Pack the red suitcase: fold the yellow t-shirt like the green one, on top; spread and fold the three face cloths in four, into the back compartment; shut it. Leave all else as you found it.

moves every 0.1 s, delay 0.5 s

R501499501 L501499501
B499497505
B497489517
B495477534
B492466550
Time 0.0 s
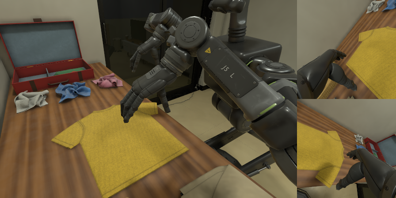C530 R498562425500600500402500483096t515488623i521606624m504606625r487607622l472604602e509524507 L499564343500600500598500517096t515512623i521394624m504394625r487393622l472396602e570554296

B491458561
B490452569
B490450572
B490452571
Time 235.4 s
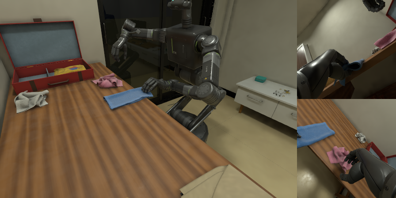C530 R455579523500600500436500423044t515517625i521576625m504577625r487577621l472579609e456550617 L494613471423541451537591518005t515467626i521445626m504450627r487452621l472451610e578598431

Lt502477493i499507497m501508497
hold
hold
L500494499502500497500
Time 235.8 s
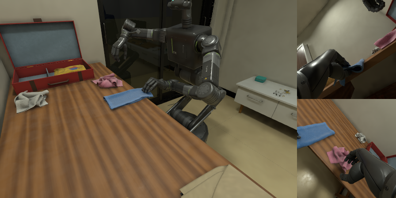C530 R455579523500600500436500423044t515517625i521576625m504577625r487577621l472579609e456550617 L494613471423541451537591518004t515469626i521450626m503450627r487453622l472451610e578598431

L500488499505500493500t502477493
L498481498507500490500
L497478498508500487500
L496477497509500485500e492482491
L495478497510500485500e490480491
L494480496510500485500e489480492
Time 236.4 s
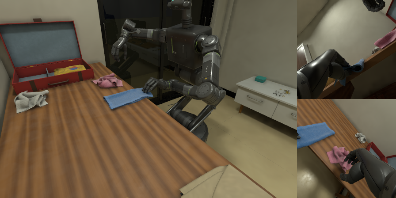C530 R455579523500600500436500423044t515517625i521576625m504577625r487577621l472579609e456550617 L494612470424542451538591518002t515468626i521451625m503450627r487453622l472451610e578597431

L493481495510500485500i499507497e490480493
L492483494509500485500e490479494
L492484494509500485500i499507497e490479495
L491485494510500485500e489479495
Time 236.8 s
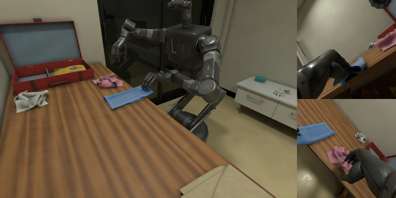C530 R455579523500600500436500423044t515517625i521576625m504577625r487577621l472579609e456550617 L493605470432559456553580528002t515468626i521451625m503451627r487453622l472451610e577592428

L490487494510500485500
L489488493510500485500
L490490493510500485500
L490491493510500485500
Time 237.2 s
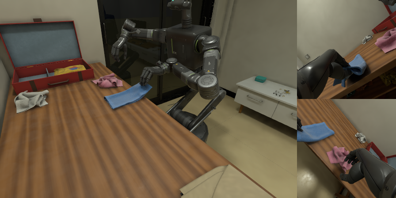C530 R455579523500600500436500423044t515517625i521576625m504577625r487577621l472579609e456550617 L490599468446577465567564537002t515468626i521451625m503451627r487453622l472451610e573584425

L490492493510500485500
L489492492510500485500
L489494492509500485500
L491496494508500488500
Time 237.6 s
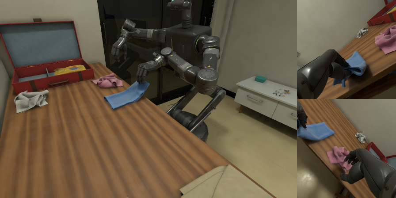C530 R455579523500600500436500423044t515517625i521576625m504577625r487577621l472579609e456550617 L487595466463590476578544544002t515469626i521452625m503452626r487453622l472451610e568577424

L494497496506500492500e492491502
L498498498503500496500
L500498499
hold
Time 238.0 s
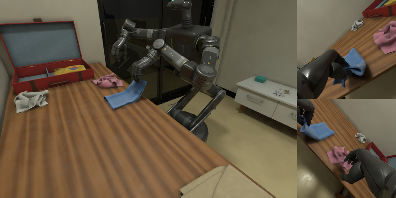C530 R455579523500600500436500423044t515517625i521576625m504577625r487577621l472579609e456550617 L483592464480597487584524548002t515469626i520452625m503452626r487453622l472451610e564572424

hold
hold
B506500500
B519500500
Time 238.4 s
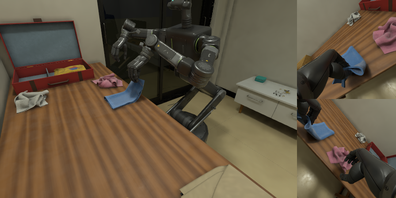C530 R455579523500600500436500423044t515517625i521576625m504577625r487577621l472579609e456550617 L480591462495600497587505550002t515469626i520453625m503452626r487453622l472451610e561568425

B534500501
B545500501
B548500501
B542500501
L503497502500500500500 B531500501
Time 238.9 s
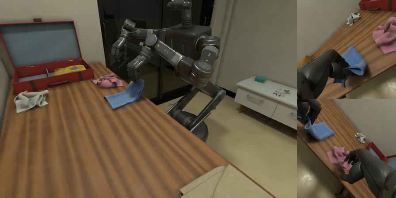C530 R455579523500600500436500423044t515517625i521576625m504577625r487577621l472579609e456550617 L480591462495600497587505550002t515469626i520453625m503452626r487453622l472451610e560568425

B514500500
hold
hold
hold
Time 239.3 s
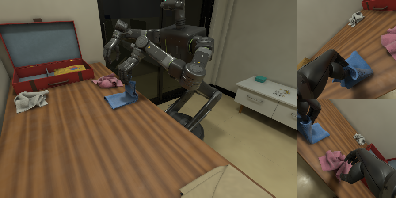C530 R440580513500600500436500423044t515517625i521576625m504577625r487577621l472579609e442551608 L466592452496600497587505550002t515469626i520453625m503452626r487453622l472451610e547568416

hold
hold
hold
hold
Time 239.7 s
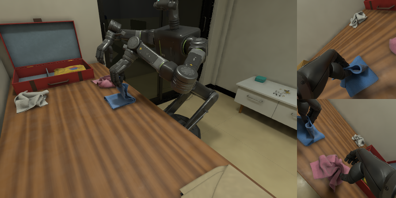C530 R434579509500600500436500423044t515517625i521576625m504577625r487577621l472579609e435550604 L460591448496600497586505550002t515469626i520453625m503452626r487453622l472451610e540568411

hold
hold
hold
hold
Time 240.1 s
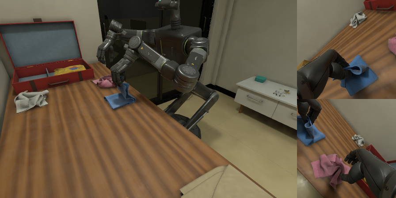C530 R434579509500600500436500423044t515517625i521576625m504577625r487577621l472579609e436551604 L460591448496600497586505550002t515469626i520453625m503452626r487453622l472451610e540568412

hold
hold
hold
hold
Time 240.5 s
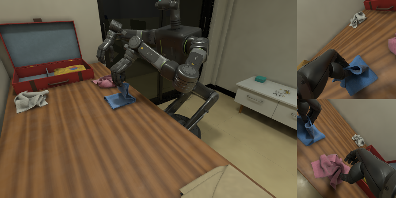C530 R434579509500600500436500423044t515517625i521576625m504577625r487577621l472579609e436550604 L460591448496600497586505550002t515469626i520453625m503452626r487453622l472451610e540568412

L499500499502500497500
L496501497504500494500
L493503495506500491500
L491505493507499489500
L491507493508499487500
L491507493508499487500
L491508493509500487500
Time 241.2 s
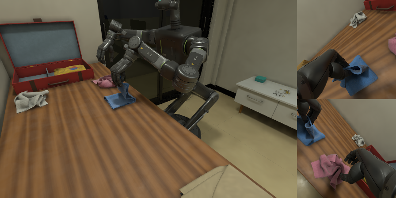C530 R434579509500600500436500423044t515517625i521576625m504577625r487577621l472579609e436550604 L460591448497600498587504550002t515469626i520453625m503452626r487453622l472451610e540568412

L492508493508500487500
L493510494508499487500
L493511494508499487500
L493513494508499487500
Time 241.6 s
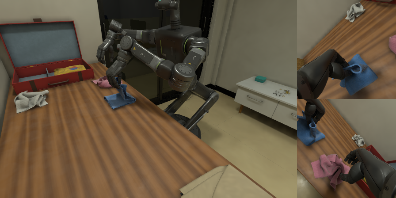C530 R434579509500600500436500423044t515517625i521576625m504577625r487577621l472579609e436550604 L457593446511599507585486550002t515469626i520453624m503452626r487453622l472451610e536567414

L494513495508500487500
L494514495508500487500
L495514495508500488500
L496512496506499490500
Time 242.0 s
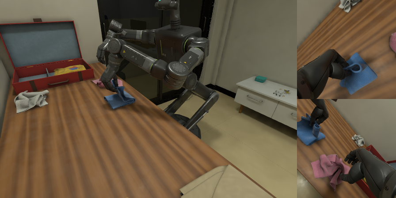C530 R434579509500600500436500423044t515517625i521576625m504577625r487577621l472579609e436550604 L454597444529594518581466548002t514469626i520453624m503452626r487453622l472451610e530567417

L498509497504499493500
L500504498502500496500
hold
hold
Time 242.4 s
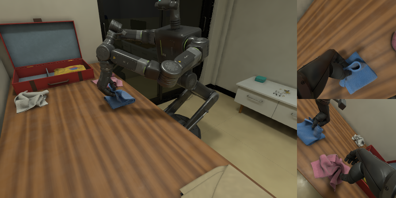C530 R434579509500600500436500423044t515517625i521576625m504577625r487577621l472579609e436550604 L452602442545584529572446543002t514469626i520453624m503452626r487453622l472451610e523567422

hold
L499499499
Rt500494500i500505500m500505500r500505500l500505500 L497499498t502480494i500501499m501501498r500496501l499496500
L496498497t501494497i501489502m500488501r500489501l498486501
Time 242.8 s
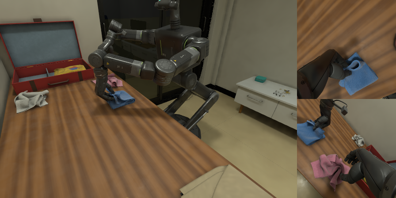C530 R434579509500600500436500423044t515517625i521576625m504577625r487577621l472579609e436550604 L450606441554576535565436540002t514469626i520453624m503452626r487453622l472451610e518567427

Rt500495500 L496497497t501506498i501479502m500482500r499479501l499479501
L496497497t501511499i500476501m500481500r500479500l501479500
L495496496t501514499i500480497m501487498
L494495495t500507500i500490498m500491499r501492499l502493499
L493494494l501497499
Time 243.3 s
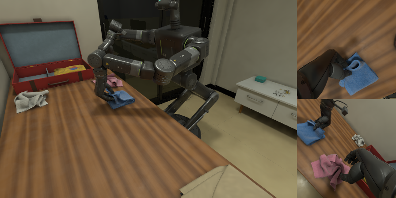C530 R434579509500600500436500423046t515516625i521577625m504578626r487578621l472580609e436550604 L450606441554576535565435540002t514469626i520453624m504452626r487453622l472451609e517566427

L492493494i500501500
L491493493
L490492493i500501500
L489490492
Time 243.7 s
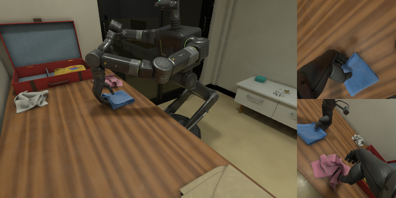C530 R434579509500600500436500423055t515512625i521581625m504582625r487582621l472584609e436550604 L448606440555576535565435540026t515475625i521433626m504434626r487432622l471430610e515565429

L489486493
R502499499 L491483493
R507499496499500501500 L496480495498500504500
R513499492498500502500 L501478496495499507500
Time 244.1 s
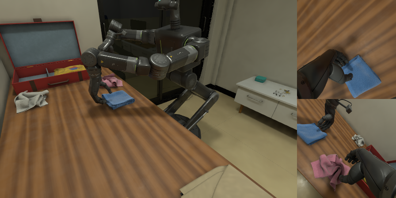C530 R434579509500600500436500423055t515512625i521581625m504582625r487582621l472584609e436550604 L444603437555576535565435539037t515479624i521428625m504428625r488427622l473425609e512562433

R519499487497501503500 L507473493492499510500e522497470
R523499482496502504500 L511469491491498512500
R524501480495502505500 L517467487491498514500
R524502480495501505500 L522470485491497514500
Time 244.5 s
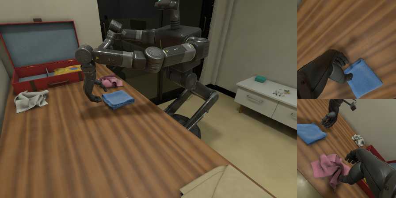C530 R434579509500600500436500423055t515512625i521581625m504582625r487582621l472584609e436550604 L439599434555576535565435539036t515479624i521428625m504428625r488427622l473425609e506555440

R523503480495501504500 L530473482491496513500
R523503480494502505500 L535475482492496511500
R522504479494502505500e497501470 L540479481493497510500
R522505479495502505500 L541481482493498510500
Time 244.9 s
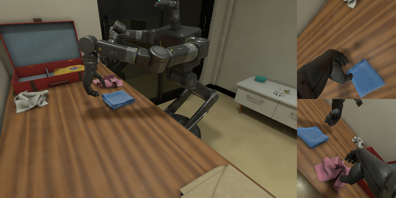C530 R440579505497600496435495424055t515512625i521581625m504582625r487582621l472584609e434550599 L440589431544585528572448546036t515479624i521428625m504428625r488427622l473425609e513553430

R521505479495502505500 L542484481493497510500
R521505479495502505500 L541486480493497510500
R521505478496502505500 L541490478493497509500
R521505478497503506500 L541491478494497508500e549501487
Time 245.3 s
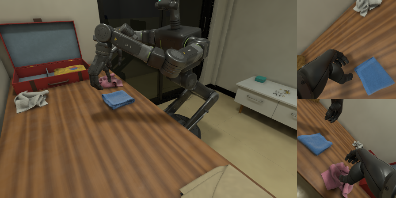C530 R447580497491599490434487426055t515512625i521581625m504582625r487582621l472584609e432552588 L448580425528594519577466554036t515479624i521428625m504428625r488427622l473425609e529554417

R520506478497503506500 L541494477495496506500
R520507479497503506500e509500458 L540494476495496505500
R519508479497503506500 L540495476495496505500
R519507479497504506500 L539495476495497505500
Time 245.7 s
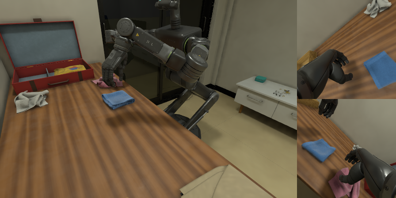C530 R456583489484597483434476429055t515512625i521581625m504582625r487582621l472584609e432553575 L463573417514598511578482560036t515479624i521428625m504428625r488427622l473425609e547555407

R519508479497503505500 L539496476496497505500
R518508479497503505500 L538497477496497504500
R514507483498502505500 L531498481497497504500
R510504489499502504500 L522498487497498503500
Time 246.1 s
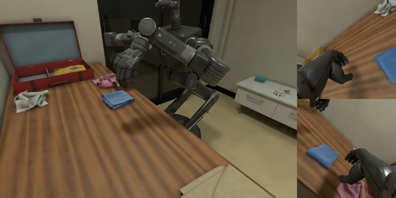C530 R464586478475594479433467433055t515512625i521581625m504582625r487582621l472584609e434554558 L481570406502600502576497565036t515479624i521428625m504428625r488427622l473425609e567556403

R505502495 L511498494
Re502498496
L500499501
hold
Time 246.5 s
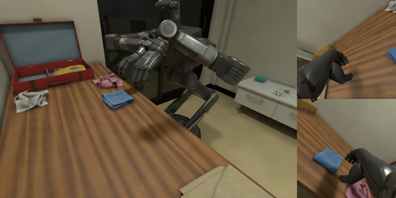C530 R471589469467591477433460438055t515512625i521581625m504582625r487582621l472584609e440555542 L496569396495600496573506568036t515479624i521428625m504428625r488427622l473425609e586556404

hold
hold
hold
R499499502 L500498503
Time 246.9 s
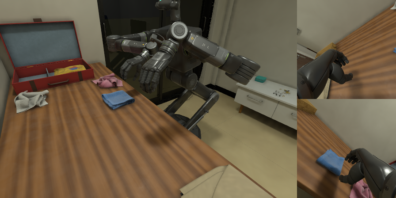C530 R474590466463590477433457439055t515512625i521581625m504582625r487582621l472584609e443556537 L501569392493599493572510569036t515479624i521428625m504428625r488427622l473425609e594556405

hold
hold
R501499502
hold
hold
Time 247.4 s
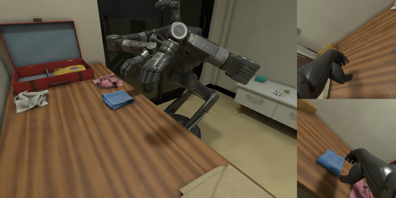C530 R474590466463590477433457439055t515512625i521581625m504582625r487582621l472584609e443556537 L501569391493600493572510569036t515479624i521428625m504428625r488427622l473425609e594556405

R500501495500501498500
R499503489501502496500
R499507482503503493500
R499510478504504491500 L500499501
R499515478504504490500
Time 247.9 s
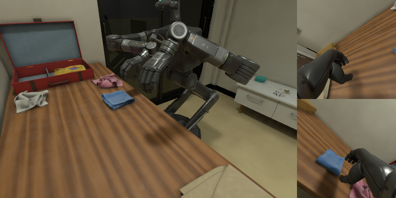C530 R473590466463590477433457439055t515512625i521581625m504582625r487582621l472584609e442556537 L501569392493600493572510569036t515479624i521428625m504428625r488427622l473425609e594556405

R498519481504505490500e508511490
R498521486504505489500e507512493
R499524490505504489500e506514495
R499526495503503492500e504516498
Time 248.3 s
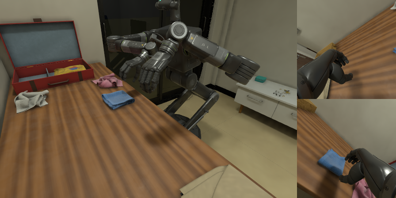C530 R473592462467592480430462440055t515512625i521581625m504582625r487582621l472584609e444557535 L501569392493600493572510569036t515479624i521428625m504428625r488427622l473425609e594556405

R500527499
R500521502
R500514502500500500500
R500507502
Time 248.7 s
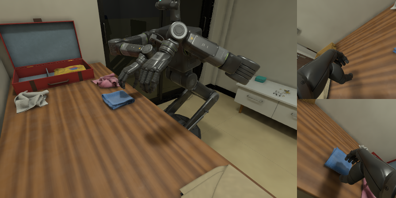C530 R473600454480597487422476443055t515512625i521581625m504582625r487582621l472584609e447562531 L501569392493600493572510569036t515479624i521428625m504428625r488427622l473425609e594556405

R500503501
hold
hold
R499500501499500501500t500506500i500495500m500495500r500495500l500496500
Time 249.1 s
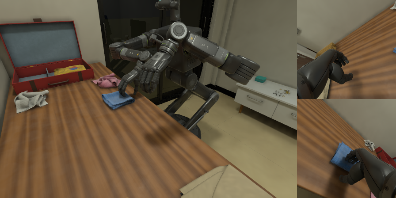C530 R473610453486599491419484444055t515512625i521581625m504582625r487582621l472584609e448568531 L501569392493600493572510569036t515479624i521428625m504428625r488427622l473425609e594556405

R499500500499500502500
R498501500499500502500i500495500m500495500r500495500l500496500
R498501500499500502500t500505500i500495500m500495500r500495500l500496500
R498501500498500502500i500495500m500495500r500495500l500496500
R498501500498500503500t500504500i500495500m500495500r500495500l501496500
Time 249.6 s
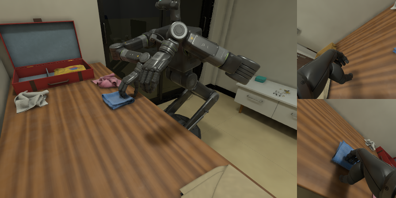C530 R473612453486599491419484444055t515512625i521581625m504582625r487582621l472584609e448569532 L501569392493600493572510569036t515479624i521428625m504428625r488427622l473425609e594556405

R499501500498500503500t500505500i500495500m500495500r500495500l501496500
R499501500498500503500i500495500m500495500r500495500l500496500
R498501500497500504500t500505500i500495500m500495500r500495500l500496500
R498501500497500504500t500505500i500495500m500494500r500495500l500496500
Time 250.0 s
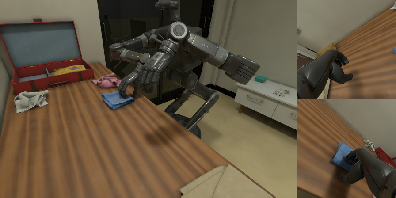C530 R472612452484598490419481445047t515516625i521577625m504578625r487577621l472580609e448569531 L501569392493600493572510569036t515479624i521428625m504428625r488427622l473425609e594556405

R498502501496500506500t500505500i500495500m500494500r500495500l500495500
R499502501495500508500t500505500i500495500m500494500r500495500l500495500
R500501501494500510500t500505500i500495500m500494500r500495500l500495500e503499496
R499502501493500511500t500505500i500494500m500494500r500495500l500495500
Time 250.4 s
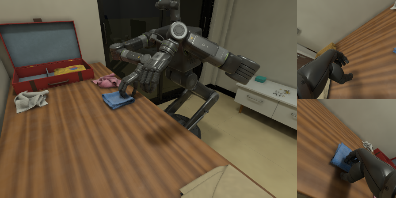C530 R471612452480597487420476445036t515521625i521572625m504572625r487571621l473574609e448569531 L501569392493600493572510569036t515479624i521428625m504428625r488427622l473425609e594556405

R499502501492500512500t500504500i500494500m500494499r500495500l500494500
R500502501492500512500t500504500i500494500m500493499r500495500l500494500
R500502501494500508500t500504500i500493499m500493499r500495500l500494500
Rt500505500i499492499r500495500l500494500
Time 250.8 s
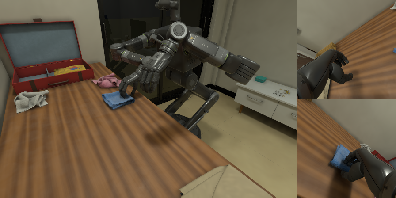C530 R471612451474595482422469446026t515526625i521567626m504567626r487565622l472570609e448569531 L501569392493600493572510569036t515479624i521428625m504428625r488427622l473425609e594556405

Rt500504500i499492499m501494499r500495500l500494500
Rt501500500m501493499r500494500l500494500
Ri500493499r500494500l501494500
Ri500497499m500495499r500493499l501494500
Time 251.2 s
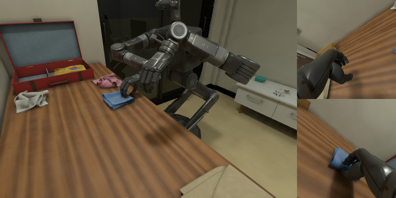C530 R470612451459587472428451451014t515532624i522562626m504561626r487559622l472562609e450570529 L501569392493600493572510569036t515479624i521428625m504428625r488427622l473425609e594556405

Rt501509498i500493498m500497498r500496499l501497500
Rt502516495i499490496m500496497
Rt502521493i499487495m500494496
Rr501498499
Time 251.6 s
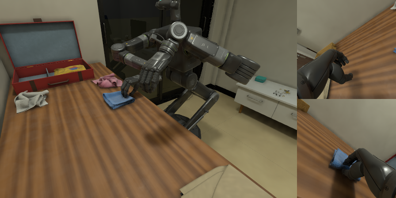C530 R470612450457585470430447452009t514534625i521557627m504557626r487554622l472555610e450570529 L501569392493600493572510569036t515479624i521428625m504428625r488427622l473425609e594556405

hold
R500496501
R499488500e499491498
R496477499e497485499
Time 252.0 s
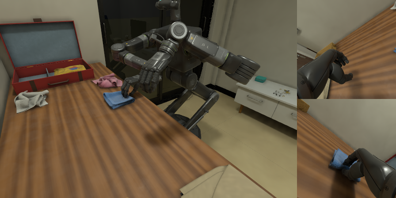C530 R470612450457585470430447452007t514534625i521556626m504556626r487550622l473550610e450570529 L501569392493600493572510569036t515479624i521428625m504428625r488427622l473425609e594556405

R493467497e496480500
R489461495e495478502
R486461493e495478503
R483463492e494479504
R480465492e495481505
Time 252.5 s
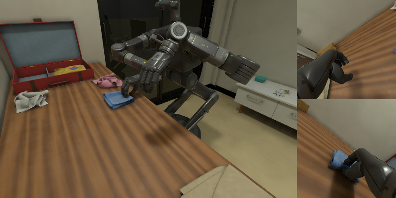C530 R470610450457585470430447452006t514534624i521556626m503556626r487550622l473550610e450569529 L501569392493600493572510569036t515479624i521428625m504428625r488427622l473425609e594556405

R478465493e494481507
R478465496500500500500e494481509
R478467502e493483511
R476468507e491483515
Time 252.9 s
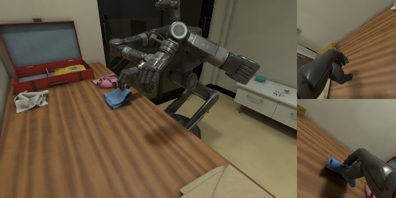C530 R466597448457585470430447452006t514534624i521556626m503556626r487549622l473550610e448561530 L501569392493599493572510569036t515479624i521428625m504428625r488427622l473425609e594556405

R474469511
R474471514499501500500
R475473519
R476475522
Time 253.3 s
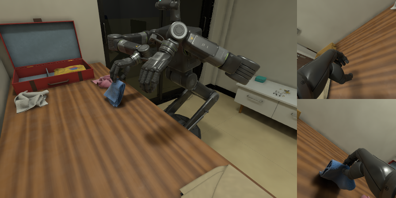C530 R457584445457585471430448452006t514534624i521556626m503556626r487549622l473550610e445553533 L501569392493600493572510569036t515479624i521428625m504428625r488427622l473425609e594556405

R476478526e489489530
R476480528500501500500
R477482530
R477485531500501500500
